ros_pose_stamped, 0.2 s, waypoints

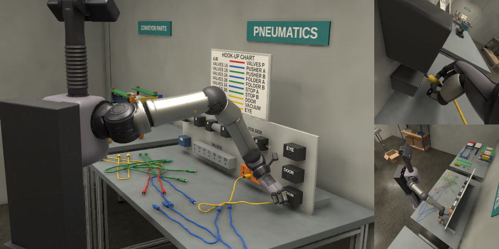R 448 -543 881, 29 -24 -93, -66 -75 -1, 3, tips 15 28 90, 15 48 92, 6 38 52, -8 36 47. Base. Camera -932 -947 1488, 85 48 -23, 50 -87 1
pose: {position: {x: 0.4482, y: -0.5432, z: 0.8808}, orientation: {x: 0.917, y: -0.349, z: 0.182, w: 0.064}}
gripper: {position: 0.0029}
thumb: {thumb_x: 0.0153, thumb_y: 0.0276, thumb_z: 0.0898}
index: {index_x: 0.0153, index_y: 0.0479, index_z: 0.0916}
middle: {middle_x: 0.0056, middle_y: 0.0384, middle_z: 0.0525}
ring: {ring_x: -0.0083, ring_y: 0.0359, ring_z: 0.0468}
base: {forward: 0.0000, left: 0.0000, turn_left: 0.000}

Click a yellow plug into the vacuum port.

pose: {position: {x: 0.4496, y: -0.5438, z: 0.8812}, orientation: {x: 0.917, y: -0.348, z: 0.183, w: 0.064}}
gripper: {position: 0.0000}
thumb: {thumb_x: 0.0184, thumb_y: 0.0505, thumb_z: 0.0757}
index: {index_x: 0.0213, index_y: 0.0259, index_z: 0.0737}
middle: {middle_x: 0.0056, middle_y: 0.0384, middle_z: 0.0526}
ring: {ring_x: -0.0084, ring_y: 0.0367, ring_z: 0.0462}
base: {forward: -0.0001, left: -0.0001, turn_left: 0.000}
